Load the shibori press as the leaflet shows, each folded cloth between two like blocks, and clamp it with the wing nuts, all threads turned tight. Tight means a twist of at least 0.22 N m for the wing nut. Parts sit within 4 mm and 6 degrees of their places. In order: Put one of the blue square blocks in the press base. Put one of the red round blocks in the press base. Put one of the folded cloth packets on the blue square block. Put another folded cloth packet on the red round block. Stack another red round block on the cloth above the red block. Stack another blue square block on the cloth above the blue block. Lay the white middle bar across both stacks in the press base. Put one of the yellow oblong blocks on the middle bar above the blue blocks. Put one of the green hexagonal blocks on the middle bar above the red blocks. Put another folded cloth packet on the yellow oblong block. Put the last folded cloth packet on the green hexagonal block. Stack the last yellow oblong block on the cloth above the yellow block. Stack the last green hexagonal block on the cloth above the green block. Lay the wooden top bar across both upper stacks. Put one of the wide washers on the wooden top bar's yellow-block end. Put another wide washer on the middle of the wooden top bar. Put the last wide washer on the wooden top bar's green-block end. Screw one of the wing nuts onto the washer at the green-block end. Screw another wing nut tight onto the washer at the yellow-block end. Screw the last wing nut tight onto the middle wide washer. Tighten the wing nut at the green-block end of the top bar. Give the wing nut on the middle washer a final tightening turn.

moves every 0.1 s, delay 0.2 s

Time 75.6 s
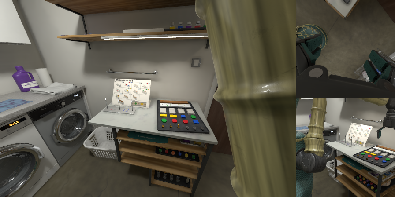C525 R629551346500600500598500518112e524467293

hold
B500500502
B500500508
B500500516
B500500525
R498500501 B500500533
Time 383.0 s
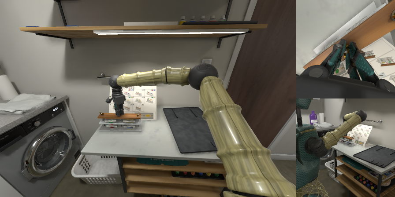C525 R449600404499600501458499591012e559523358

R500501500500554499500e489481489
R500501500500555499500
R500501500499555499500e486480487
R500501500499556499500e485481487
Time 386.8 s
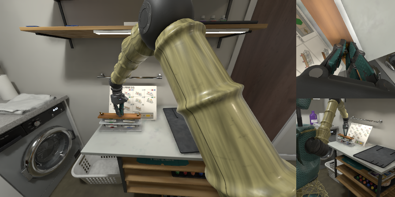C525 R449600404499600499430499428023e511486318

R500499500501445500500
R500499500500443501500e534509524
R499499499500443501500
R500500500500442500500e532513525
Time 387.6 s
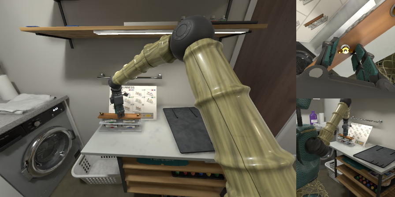C525 R449600404501600499570499429046e536495337

R500500499501443500500
R500500500500442500500
R500499500500443500500e520522518
R499500500500446501461
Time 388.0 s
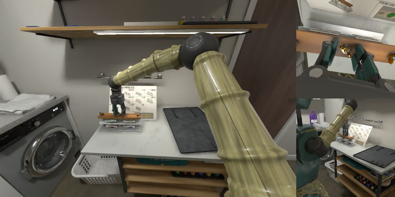C525 R449600404501600501600499507046e546503345

R500501500500462501500
R500500499500481500500
R499499499500493500500
hold
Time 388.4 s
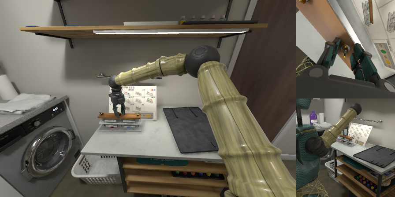C525 R449600404500600501574499568015e551509350

R500499500500500500500
hold
hold
hold
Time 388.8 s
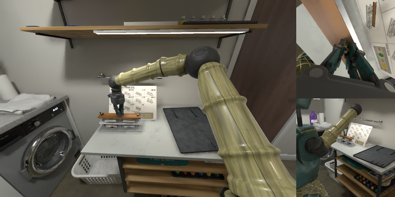C525 R449600404500600501571499570012e551509350

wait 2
R500499500500518500500e496496497
R500500500500535500500
R500500500500542499500
R500500500500543499500e486485488
R500500500500543499500
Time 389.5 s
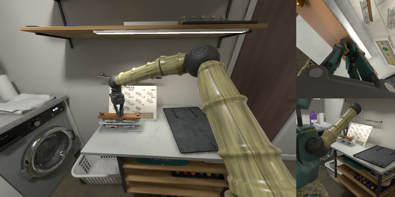C525 R449600404500600500590500543012e548505347

R500500500499542499500
R500500500499540499500e484486487
R500500500500538499500
R500500500500537499500e484488487
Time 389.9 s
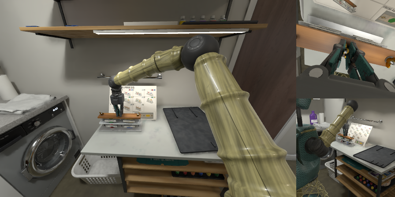C525 R449600404501600500598499482012e542499342

R500500500500537499500
R500500500500537499500
R500501500500537499500e482490486
R500501500500537499500
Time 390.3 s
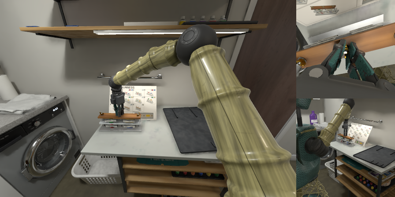C525 R449600404500600499574499433012e535494336

R500501500500535499500
R500501500500527499500e486494490
R500501500500518499500
R500501500500513500500
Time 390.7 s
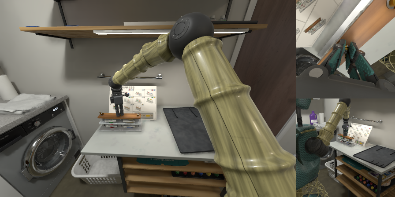C525 R449600404500600499531499405012e528490331

R500501500500512500500
R500501500500512500500
R500501500500512499500
R500501500500513499500
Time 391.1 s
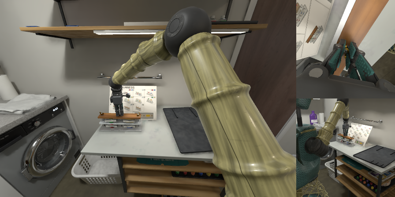C525 R449600404500600499512499401012e525489328

R500501500500513500500
R500501500500512500500
R500501500500512500500e495500497
R500501500500513500500
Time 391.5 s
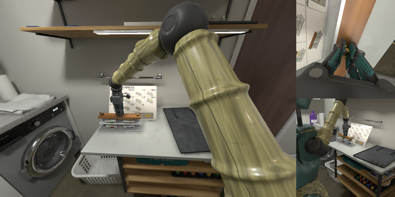C525 R449600404500600499493499400012e522488326

R500501500500514500500
R500501500499522499500
R500501500499532499500e481497488
R500502500500537499500
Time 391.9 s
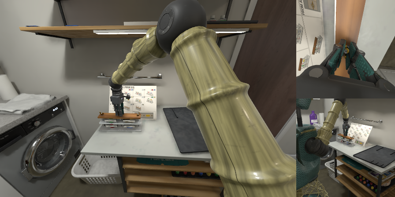C525 R449600404499600499473499404012e518487323

R500502500500535499500
R500502500500522499500
R500500500500494500500
hold
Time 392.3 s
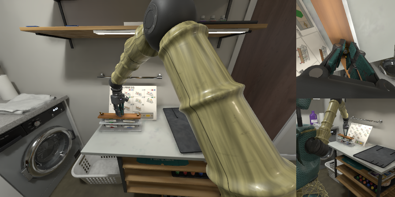C525 R449600404499600499433499426016e511486318

hold
hold
hold
hold
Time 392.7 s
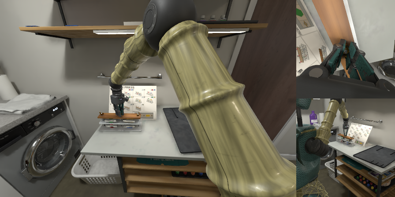C525 R449600404499600499441499419013e513486319

R500500500500481500500e514502510
R500500500500460500500
R500499500500451501500
R500499500500449501500e532509523
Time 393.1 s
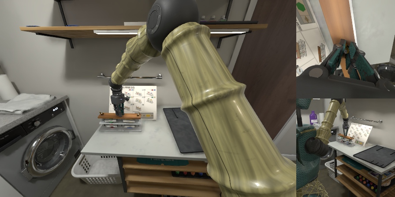C525 R449600404500600499466499406013e517487322

R500499500500449501500
R500499500499449501500e530513523
R500499500499449501500
R500499500500449501500e527514521
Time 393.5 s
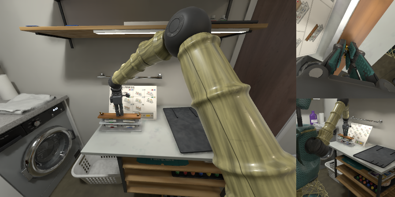C525 R449600404501600499540499408012e529491331

R500499500500449501500
R500499500500449501500e524517519
R500499500500449501500
R500498500500449501500e522518518
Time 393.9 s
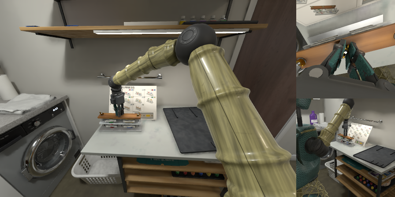C525 R449600404501600499592499460012e539497340

R500498500500450501500
R500498500500453501500e518517515
R500498500500471501500
R500498500500489501500
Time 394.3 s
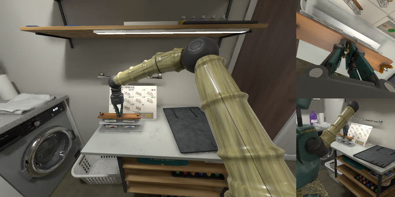C525 R449600404502600500595498533012e547505347

hold
hold
hold
R500500500500500500500
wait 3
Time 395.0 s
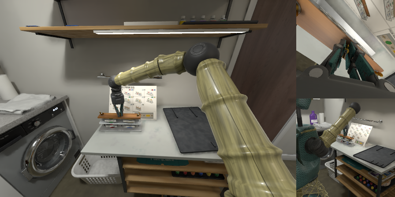C525 R449600404501600500591499542012e549506348

R500500500500501500518
hold
hold
R499500499500500500500
hold
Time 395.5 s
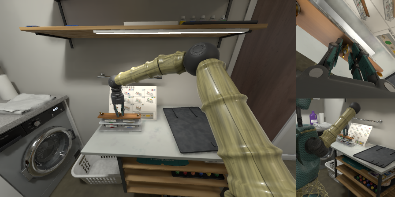C525 R449600404501600500591499542030e548506348

R500500499
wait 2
R499486500
R497474500500499500500
R490472500501492500500
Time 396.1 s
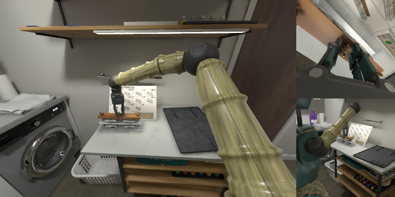C525 R449600404501600500591499542030e548505347

R483478500501483500504e492504502
R483487501500474500500e494510507
R487494501500469500500e497513509
R490497500500468500500e499513510
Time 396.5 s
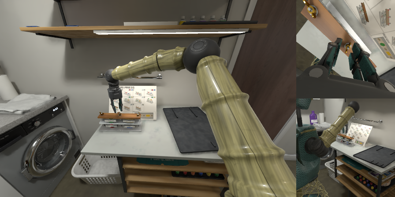C525 R444589404501600501582499557034e546505347

R491498500500467500500e500513509
R492499500500467500500e500512508
R492499500501467501500e500513509
R492498500501467501500e500513509
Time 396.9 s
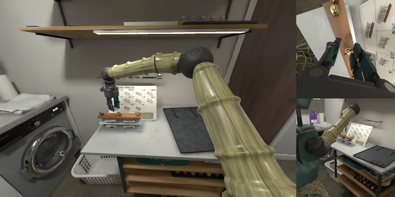C525 R440588404501600501545499589034e545511351

R492499500500467500500
R491500500500467500500
R491500500500467501500
R492500500500467501500e499514508
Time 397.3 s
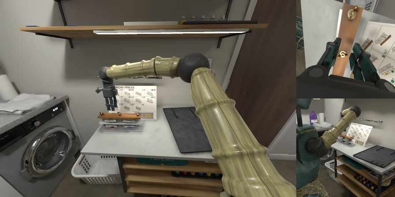C525 R436587404500600501497499600034e545516354

R493500500500467500500e498515508
R492500500501467500500e497513507
R491500499501467500500e496512506
R491499500500467501500
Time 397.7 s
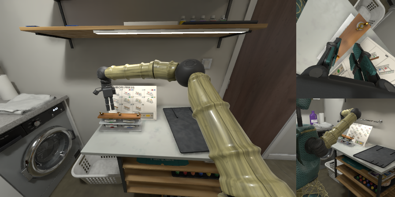C525 R433587404500600501450499587034e544522357

R492500500500467501500
R492500500500467500500
R492500499500467500500e493512505
R491501500500467500500e494515506
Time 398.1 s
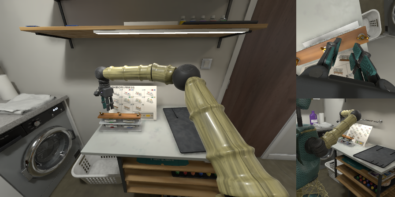C525 R429587404499600500415499552034e541526359

R492501501500467500500e494513505
R492501500501467500500e493511504
R491501499501467501500
R492501500500467501500
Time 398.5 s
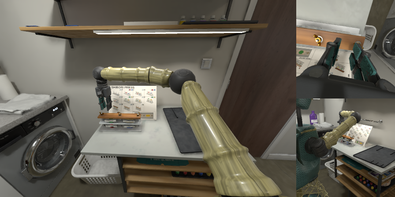C525 R426588404499600499400499505034e538532362

R492501501500467500500
R491502500500467500500e491511503
R490502499500467500500e491513503
R490504500500467500500e490512502
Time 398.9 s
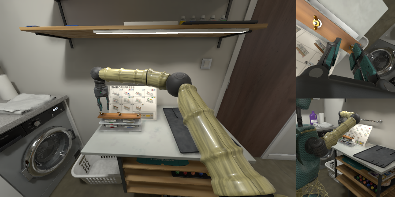C525 R422588405499600499410499456034e534536363

R489507500500468500500e490511501
R488511500501476501500e489512503
R489516500501484500500
R494511500500492500500
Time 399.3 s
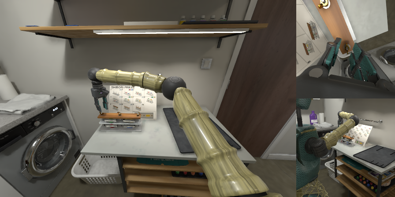C525 R418590405500600498440499420034e530541364

R498503499
hold
hold
R500505501501500500500
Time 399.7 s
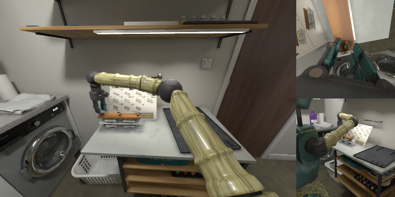C525 R415594404500600499449499414034e528543364

R500510500502500499500
R500512500
R500510500
R500505500
